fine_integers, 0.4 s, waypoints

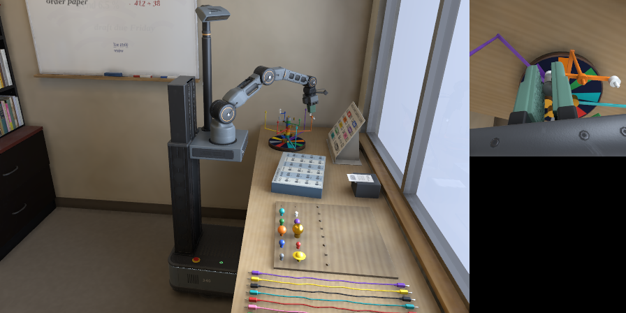R 553 396 216, 17 9 -98, 49 -87 0, 12. Base. Camera 423 -1931 896, -14 90 -40, 99 15 1
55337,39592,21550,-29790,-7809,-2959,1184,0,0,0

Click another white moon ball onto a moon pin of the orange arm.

55660,39854,20207,-30002,-7882,-2493,0,-1,0,-4
